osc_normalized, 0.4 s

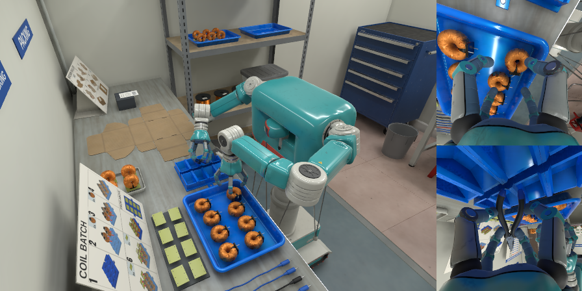R 464 -80 890, 38 60 -71, -24 80 55, 41, tips 0 -32 122, 38 0 122, 0 22 121, -19 0 121. L 419 112 889, 0 0 -100, -53 -85 0, 69, tips 0 41 123, 42 0 123, 0 -41 123, -41 0 123. Base. Camera 795 757 1604, -37 -73 -58, -88 47 -2

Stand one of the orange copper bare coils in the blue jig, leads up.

[0.000, 0.000, 0.000, 0.000, 0.000, 0.000, 0.59, 0.000, 0.000, 0.000, 0.000, 0.000, 0.000, 0.000, 0.000, 0.006, 0.000, 0.000, 0.000, -0.097, -0.052, -0.002, 0.004, -0.006, -0.279, -0.09, 0.000, 0.000, 0.000, 0.000, 0.000, 0.000, 0.000, 0.000, 0.000, 0.000, 0.000, 0.000, 0.000, 0.000, 0.000]
